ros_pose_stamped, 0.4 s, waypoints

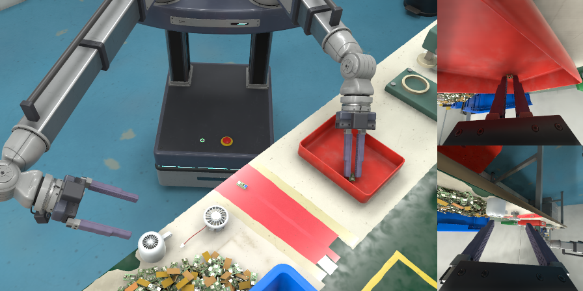R 864 -134 70, 0 89 -46, -100 0 0, 71. L 700 346 20, 75 0 -66, 0 100 0, 13. Camera 1265 63 803, -63 -3 -78, -5 100 0
right_pose: {position: {x: 0.8638, y: -0.1339, z: 0.0697}, orientation: {x: -0.605, y: 0.602, z: 0.370, w: 0.368}}
right_gripper: {position: 0.0710}
left_pose: {position: {x: 0.6995, y: 0.3460, z: 0.0203}, orientation: {x: 0.000, y: 0.912, z: 0.001, w: 0.410}}
left_gripper: {position: 0.0126}

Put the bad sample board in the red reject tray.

right_pose: {position: {x: 0.8638, y: -0.1340, z: 0.0699}, orientation: {x: -0.605, y: 0.603, z: 0.370, w: 0.367}}
left_pose: {position: {x: 0.7000, y: 0.3460, z: 0.0203}, orientation: {x: -0.001, y: 0.912, z: 0.000, w: 0.409}}
left_gripper: {position: 0.0226}
